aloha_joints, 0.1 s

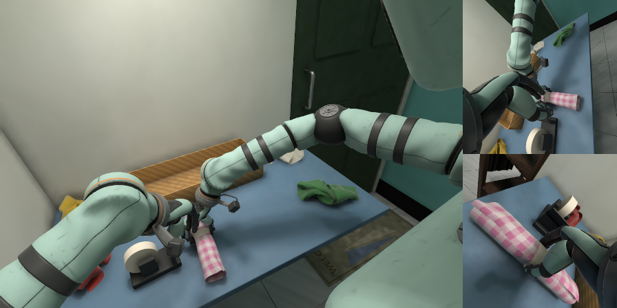R joints 100 14 -96 65 120 -45 -9, 501 144 813, -1 -11 -99, 11 99 -11, 40, tips 13 11 105, 17 64 106, 4 64 105. L joints 43 83 -18 139 108 -77 38, 390 199 976, 0 0 -100, -64 76 0, 30, tips 13 -18 105, 18 -61 106, 4 -61 105. Torso joints 197. Base. Camera 64 246 1370, 74 -37 -56, -49 -87 -8
[0.754, 1.451, -0.320, 2.425, 1.890, -1.344, 0.663, 0.37, 0.013, -0.018, 0.105, 0.018, -0.061, 0.106, 0.004, -0.061, 0.105, 1.737, 0.246, -1.674, 1.139, 2.103, -0.791, -0.152, 0.49, 0.013, 0.011, 0.105, 0.017, 0.064, 0.106, 0.004, 0.064, 0.105, 0.197, 0.000, 0.000, 0.000]

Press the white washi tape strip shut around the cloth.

[0.761, 1.466, -0.309, 2.431, 1.913, -1.344, 0.666, 0.37, 0.013, -0.018, 0.105, 0.018, -0.061, 0.106, 0.004, -0.061, 0.105, 1.728, 0.232, -1.674, 1.122, 2.096, -0.786, -0.158, 0.31, 0.015, 0.035, 0.100, 0.017, 0.049, 0.102, 0.004, 0.054, 0.103, 0.197, 0.000, 0.000, 0.000]
